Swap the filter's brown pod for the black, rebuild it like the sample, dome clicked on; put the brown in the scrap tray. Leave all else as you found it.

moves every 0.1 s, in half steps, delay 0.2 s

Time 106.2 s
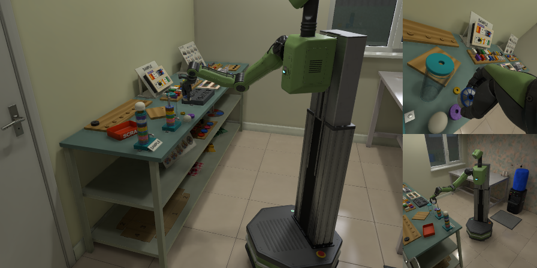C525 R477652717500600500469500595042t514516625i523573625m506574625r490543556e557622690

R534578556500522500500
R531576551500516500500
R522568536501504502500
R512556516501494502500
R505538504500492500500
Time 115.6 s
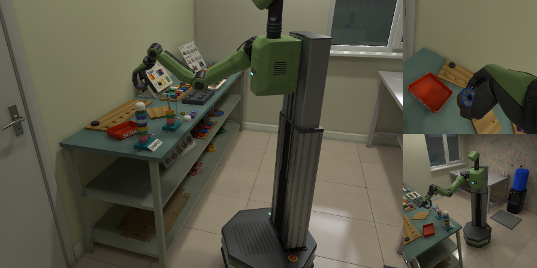C525 R413619673500600500414500550042t515515624i524572625m506572625r490542556e499612663

B571500496
B569500495
B566500494
B561500494
B556500495
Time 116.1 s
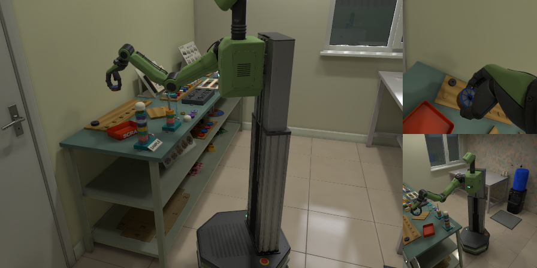C525 R377620672500600500415500552042t515515624i524572625m506572625r490542556e463612661

B549500495
B542500496
B534500497
B525500498
B515500498
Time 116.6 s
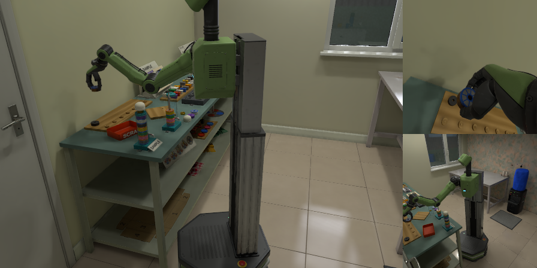C525 R350620672500600500416500554042t515515624i524572625m506572625r490542556e432612659

B506500499
hold
hold
hold
hold
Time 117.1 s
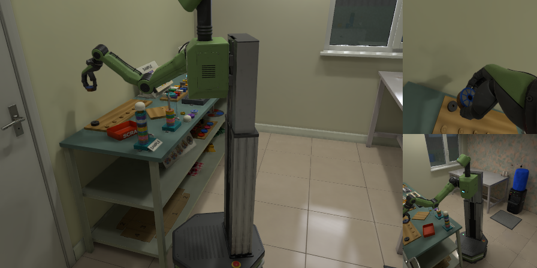C525 R347619673500600500416500554042t515515624i524572625m506572625r490542556e429612659

R503510490500498500500
R510522479500496500500
R520540462500492500500
R527556447500490500500
R534568440500486500500
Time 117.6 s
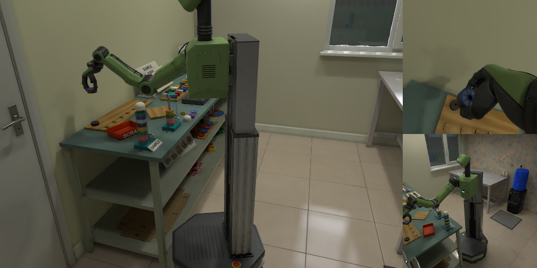C525 R348623670500600500415500552042t515515624i524572625m506572625r490542556e430614658

R539570441500486500500
R547570445500486500500
R553568453500488500500
R560568460500490500500
R564564470500492500500
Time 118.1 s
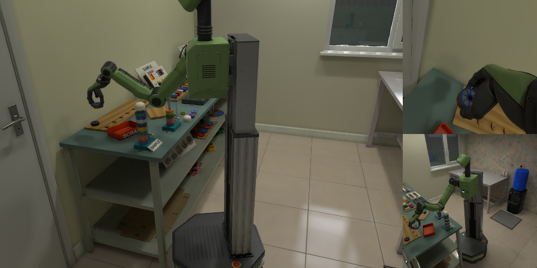C525 R358641655500600500409500541042t515515624i524572625m506572625r490542556e442630653

R567564480
R568566492
R563564507499504498500
R556558517499508498500t500513499m500493498r500501500
R541544517
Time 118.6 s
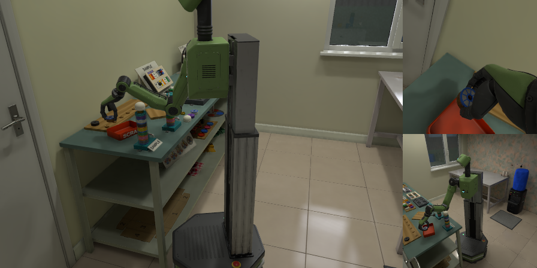C525 R376658650500600500407500537042t515515624i524572625m506572625r490542556e462643653

R526530513500504500500
R513514505
hold
hold
hold
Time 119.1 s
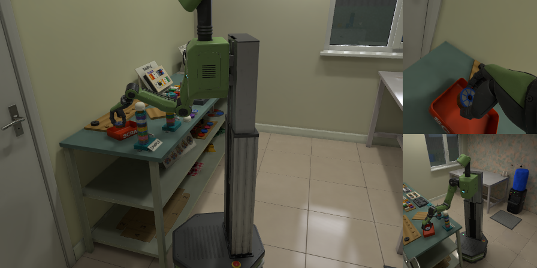C525 R384667654500600500409500541042t515515625i524572625m506572625r490543556e474646658

R500508500
R502520499500498500500
R503536498500496500500
R502546499500494500500
R500544500500494500500
R499536498
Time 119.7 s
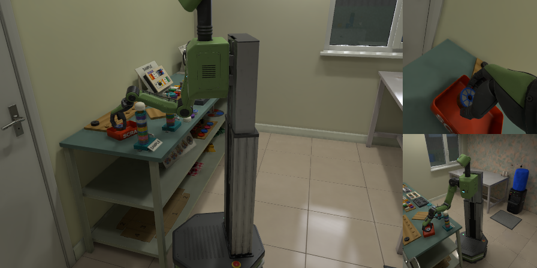C525 R384672654500600500408500539042t515515625i524572625m506572625r490543556e476647657

R499522498500498500500
R500514500500498500500
hold
hold
hold
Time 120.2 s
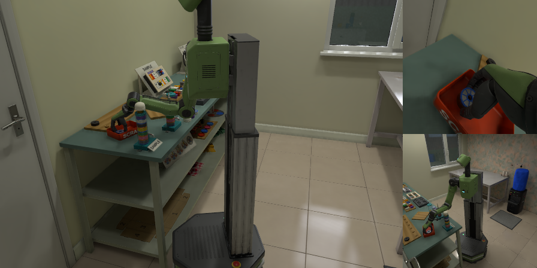C525 R384680654500600500407500537042t515515625i524572625m506572625r490543556e478647656

hold
hold
hold
R501500502
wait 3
Rt500507500i500497500m500497499
R502498499t501500500i500499500m500499500
Rt500499500i500502500m500502500
Rt500497500i500503500m500503500
Rt500497500i500504500m500504500
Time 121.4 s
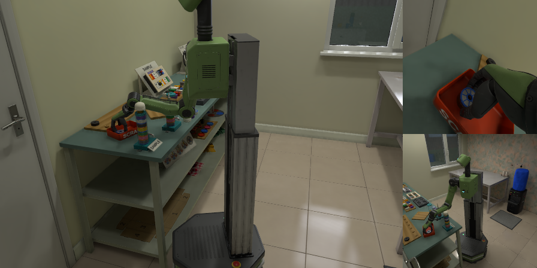C525 R384679654500600500407500537043t515514625i524572626m506573625r490543556e479647657

R499498498t500494500i500509500m500509500r500499502
R500494500t500497500r500499505
R501492502501500502500t500500499r500499505
R503490500m500503500r500499505
R503492500501498502500m500501500r500499505
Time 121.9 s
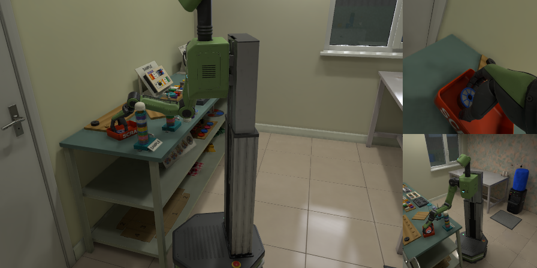C525 R384679654500600500407500537057t515509625i524581626m506581626r490542558e479647657

R502494499r500499504
Rr500499503
Rr500499502
hold
Rt500505501i500496500m500496500
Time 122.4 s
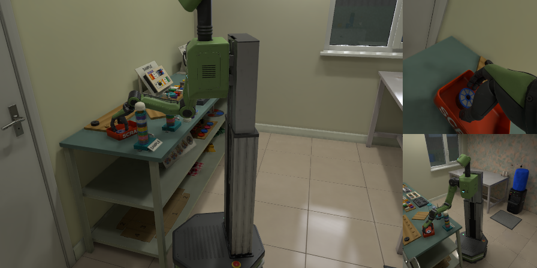C525 R385677654499600501407499536057t515511624i524583626m506583626r490540565e479647657

R498500501i500495500m500495500
R497500502t500505500i500495500m500495500
Rt500504500i500495500m500495500
R500500500498500501500t500504500i500494500m500495500
Rt500504500i500494500m500495500
Rt500499500i500499500m500498500
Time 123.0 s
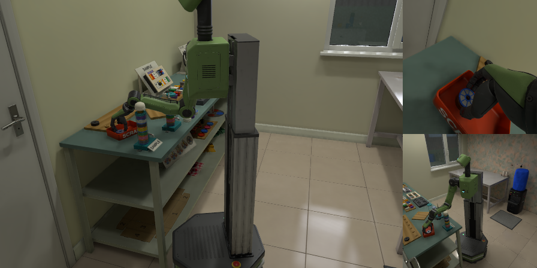C525 R384677654499600501407498536046t515516625i524577626m506578626r490540566e479647657

R500500500500500500500t500505499i499498499m500498499
Rt500510499i499496499m500497499r500500497
Rt501511498
Ri500495499m500496499r500500497
Rm500495499r500500497
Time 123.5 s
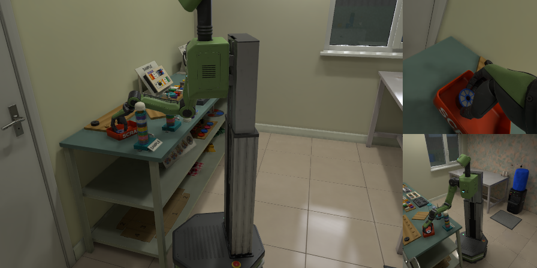C525 R385677654498600501407498536043t515517625i524574625m506575625r490540565e479647657

Rt500509499r500500497
R500498500r500500497
R500486500500502500500
R498470501500504500500r500501497
R494448499500504500500
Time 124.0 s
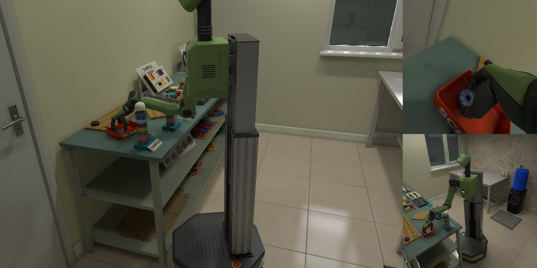C525 R385677654498600501407498536042t515517624i524574625m506575625r490540560e479647657

R487436495500504500500
R460444489500500500500t501510499r500501498
R433462484500494500500
R410476490500492500500
R402484503r500501499
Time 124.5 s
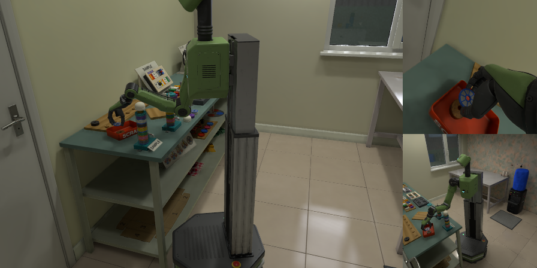C525 R381665653498600501408498539042t515517624i524574625m506575625r490541557e471645657

R402488524500502500500
R407492545500508500500
R418496564501512502500
R428502579501516502500
R444506591501520502500
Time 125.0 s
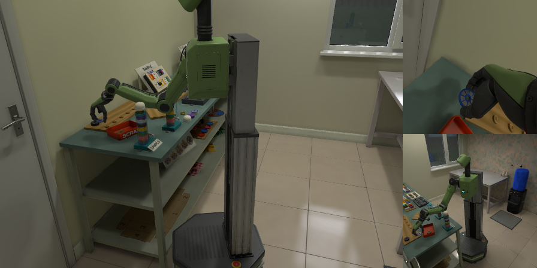C525 R356660656499600501407499538042t515517625i524574625m506575625r490543555e449636652

R455508597501520502500
R468512593501518502500
R476516580501514502500
R486524554
R494528526
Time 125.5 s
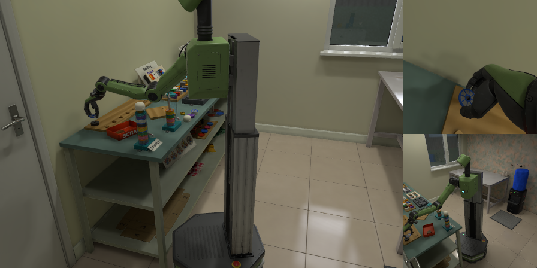C525 R341662678499600501414499552042t515517625i524574625m506575625r490543555e436623658

R501520509
hold
hold
hold
R498510501
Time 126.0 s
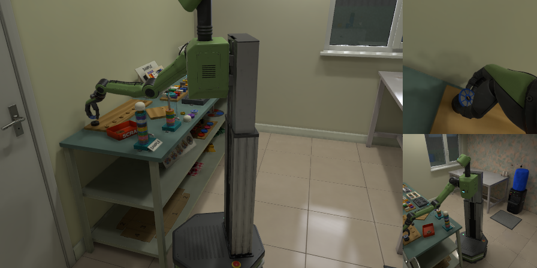C525 R339667686498600501416498554042t515517625i524574625m506575625r490543555e434619660

R498522501500498500500
R500530500
R500532500500498500500
R500524500500498500500
R499514498
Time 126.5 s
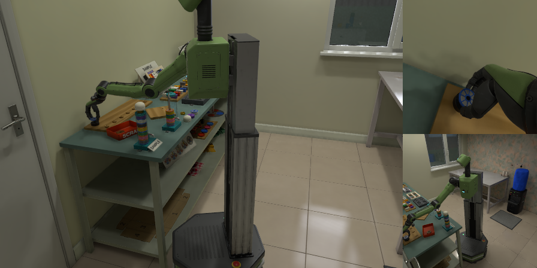C525 R339671686498600501416498554042t515517625i524574625m506575625r490543555e434619659

hold
hold
hold
Rt500505500i500498500m500498500
Rt499500500i500499500m500499500
R500498500t500499500i500502500m500502500
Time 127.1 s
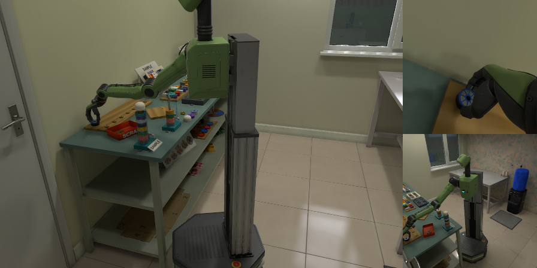C525 R339674686498600501415498553042t515517624i524574625m506575625r490543555e433619659

Rt500497500i500503500m500503500
Rt500497500i500504500m500504500
Rt500495500i500506500m500506500r500499503
R500502500t500497500r500499505
R500506500499500498500r500499506
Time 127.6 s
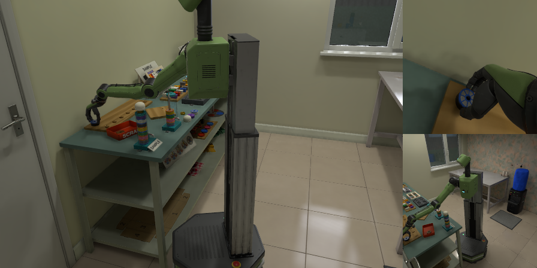C525 R339674686498600501415498553048t515514625i524577625m506578626r490543555e433619659

R500510500r500499506
R500508500499500498500r500499505
Rr500499504
hold
hold
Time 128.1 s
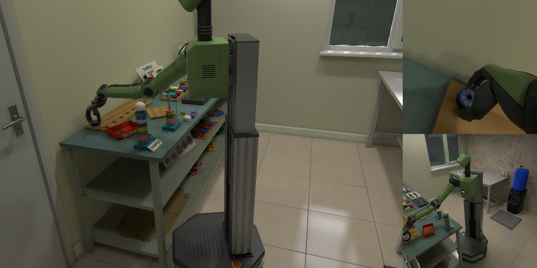C525 R339676686500600500415499553056t515511625i524582625m506582626r490541563e432618659

R499502498t500505500i499495500m500495500
hold
Ri500495500m500495500
Rt500504500i500495500m500494500
Rt500504500i500495500m500494500
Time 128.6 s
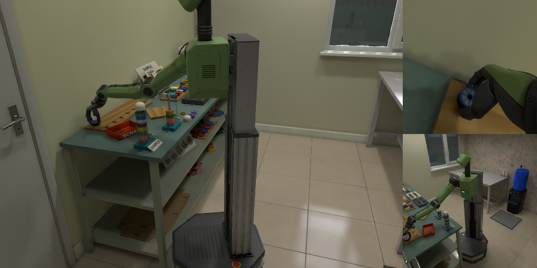C525 R339676686500600500415500553047t515515625i524577625m506578626r490540566e432617658

R502500499t500500499i500495500m500494500
Rt500503499i500499500m500499499
Rt501509499i500499500m500498499r500500499
Rt501514498i499497499m500497498r500500497
Ri499495499m500495498
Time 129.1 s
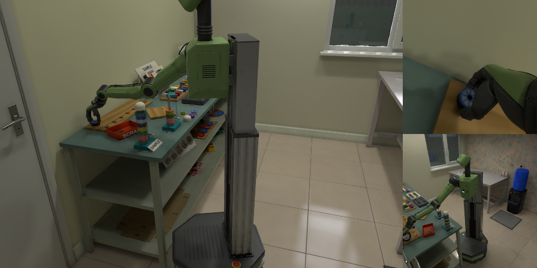C525 R339676686500600500415500553044t515515624i524574626m506574626r490540566e432618658

Rt501513498i499493499m500493498r500500497
Rt500512499r500500497
R500496500
R500486500r500500497
R502470499500502500500
R504444492500504500500t501513498m500494499r500501497
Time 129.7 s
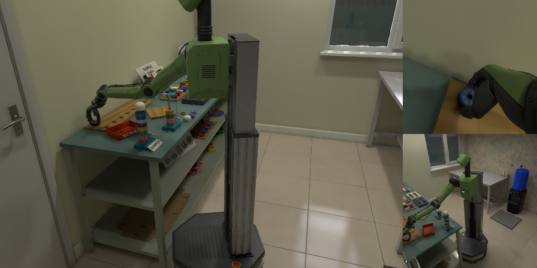C525 R339676686500600500415500553042t515517625i524574625m506574625r490540560e432618659

R508422487500506500500
R510406483
R512404479499504498500r500501499
R511402478
R511402478
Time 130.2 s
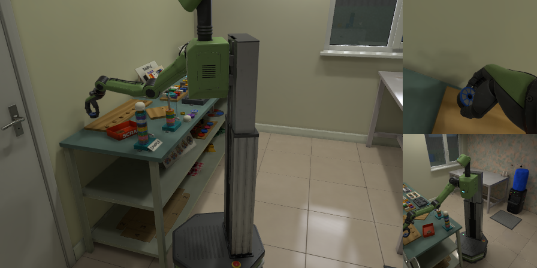C525 R341658683499600501417499556042t515517625i524574626m506574626r490541557e435620660

R513402476r500501499
R513402476500498500500
R512404479
R511414480499496498500
R507436485
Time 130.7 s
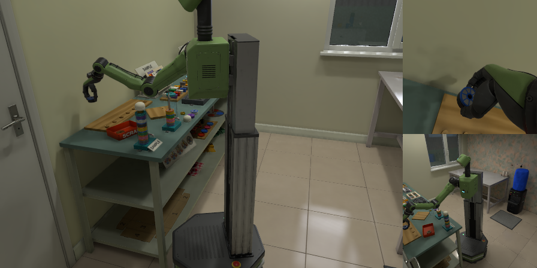C525 R344634677500600500417499556042t515517625i524574626m506574626r490543556e432616660

R503460491
R502480496500498500500
hold
hold
hold
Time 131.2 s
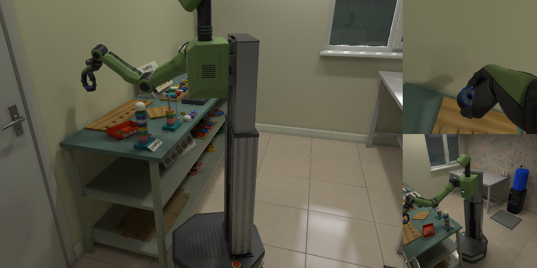C525 R346619674500600500416500555042t515517625i524574626m506574626r490543556e428611660

hold
R499500498
B495500500
B487500500
B477500502
B468500503
B460500504
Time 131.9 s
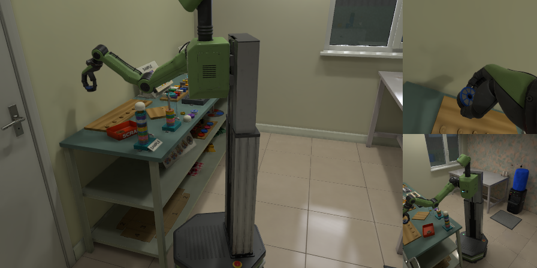C525 R347620674501600500416500554042t515517625i524574626m506574626r490543556e430611660

B453500505
R502498499 B446500506
B439500506
B435500506
B432499507
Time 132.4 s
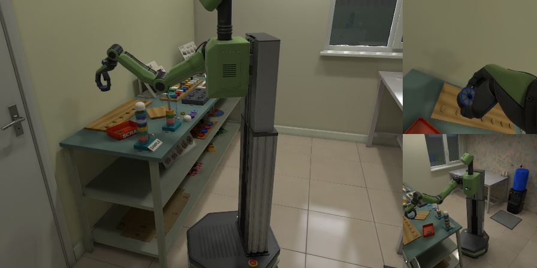C525 R371620674500600500415500553042t515517625i524574626m506574626r490543556e458611661

B429499507
B428500505
B429500504
B431500506
B434499507
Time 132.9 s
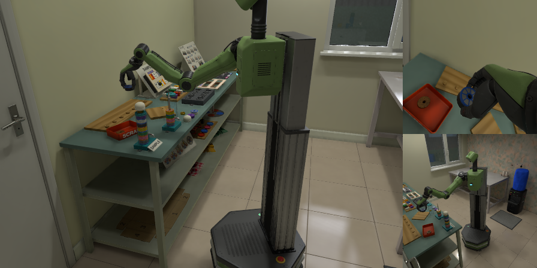C525 R407619675500600500414500551042t515517625i524574626m506574626r490543556e494611663

B438499506
B444500505
B450500503
B457500504
B466500504
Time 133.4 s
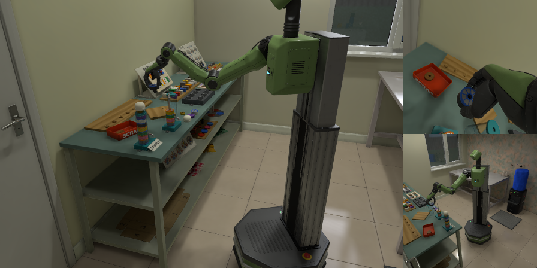C525 R436619675500600500413500549042t515517625i524574626m506574626r490543556e519611665

B475500502
B483500502
hold
hold
hold
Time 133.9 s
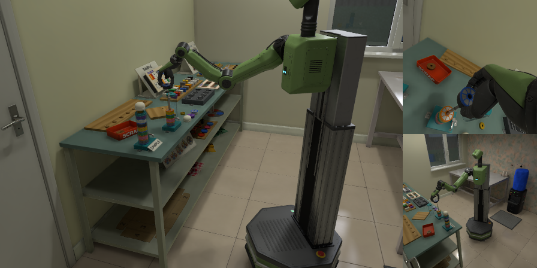C525 R452619676500600500412500548042t515517625i524574626m506574626r490543556e535611667

hold
Rt502513498
hold
hold
hold
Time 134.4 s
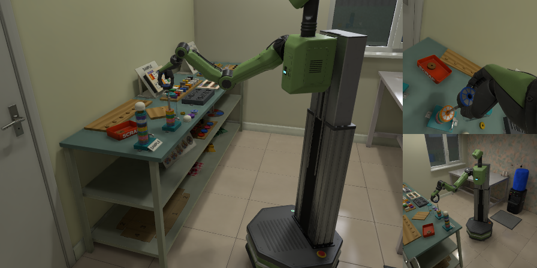C525 R452619676500600500412500548042t515517625i524574626m506574626r490543556e535611667

R503508498
R507516496
R510522497
R507518496500502500500
R503512498
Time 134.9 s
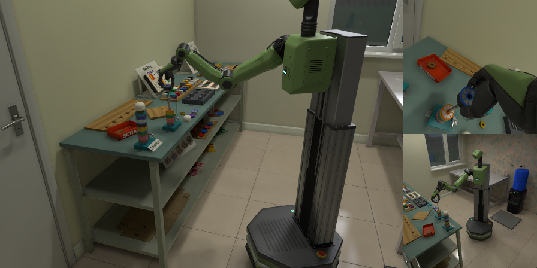C525 R452621675500600500413500548042t515517625i524574626m506574626r490543556e536613667

hold
hold
hold
R500508500
R500516500
R502522499
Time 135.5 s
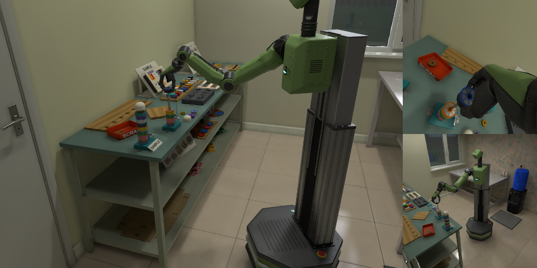C525 R453624675500600500413500549042t515517625i524574626m506574626r490543556e537615667

R502524499
R500524500
R500524500
R500532500
R500542500t500512498
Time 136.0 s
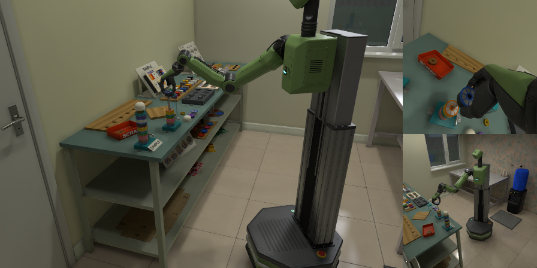C525 R453629675500600500413500549042t515517625i524574626m506574626r490543556e539617667

R501552497
R502560499
R500562500500498500500
R500558500
R500542500
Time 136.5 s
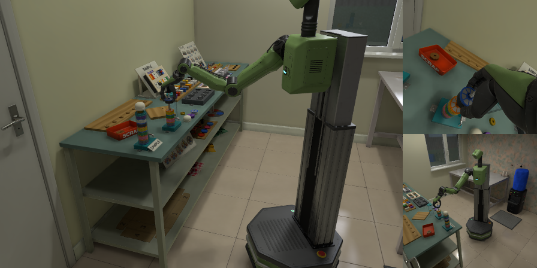C525 R453641675500600500413500549042t515517625i524574626m506574626r490543556e543622667

R502524499
R500510500
hold
hold
R500502500t500509499i500495499m500496499
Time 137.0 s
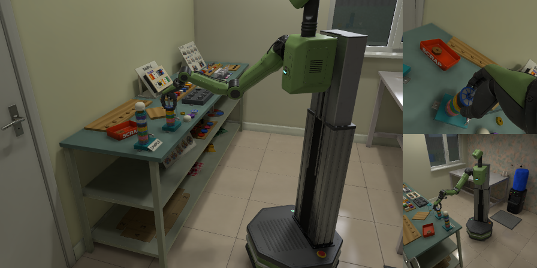C525 R453651675500600500412500548042t515517625i524574626m506574626r490543556e546625667

R500500500t500503500i500498500m500499500
Rt500499500i500501500m500501500
Rt500498500i500502500m500502500
Rt500497500i500504500m500503500
R501498497t500496500i500505500m500504500
R499484498t500490500i500511500m500512500r500498504
R499468498t500492500r500497506
R500444500500502500500t500495500r500498508
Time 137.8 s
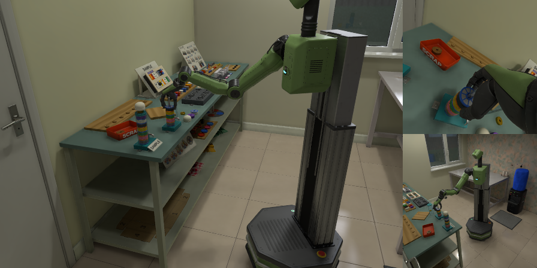C525 R454651675501600500412501548051t515512625i524579626m506578626r490543556e546625667

R502426499
R500416500500502500500r500500504
R502418503500502500500
R510436520500508500500
R521456539500516500500r500500501
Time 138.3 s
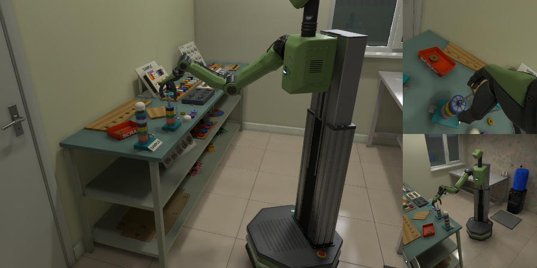C525 R454631675500600500413500550067t515506625i524587626m506588626r490540565e540618667

R534480557500526500500
R541498569500532500500
R543512575500536500500
R541518573500536500500
R542524570500536500500
